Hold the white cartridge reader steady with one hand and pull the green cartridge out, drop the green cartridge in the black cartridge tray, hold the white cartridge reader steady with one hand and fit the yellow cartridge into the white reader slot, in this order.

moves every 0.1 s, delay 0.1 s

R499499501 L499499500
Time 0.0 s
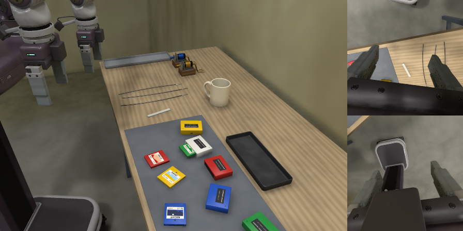C534 R432585404500600500495500400094e382482414 L436604482500600500506500600094e400490498

B502498499
B508492497
L500500500 B517483494
B525475491
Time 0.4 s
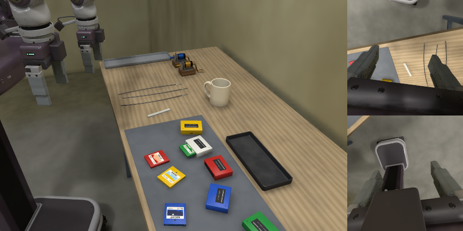C534 R433585402500600500494500400094e383482413 L437604480501600499506501600094e401490496

B532468489
B538462487
B543457485
R500500499 B546453483
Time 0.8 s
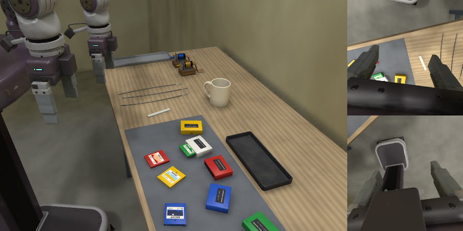C534 R445585383500600500491500400094e393482398 L452604461500600500510500600094e414490481

B547452483
B547452483
B545454484
B542457485
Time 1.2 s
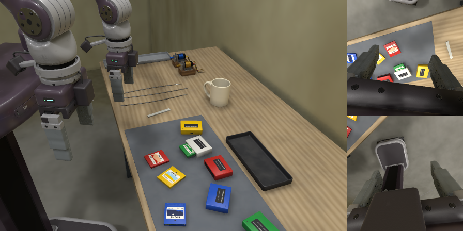C534 R459585356500600500486500401094e408482375 L470605434500600500515500599094e433490457

B538462486
B532468488
B525475491
B517483494
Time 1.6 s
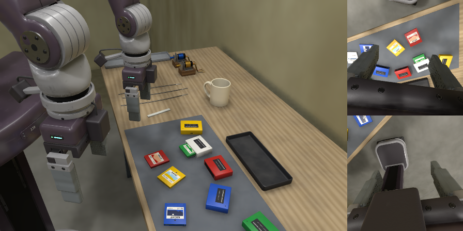C534 R469586336500600500482500402094e419482355 L483605413500600500518500598094e448490436

B509492497
hold
hold
hold
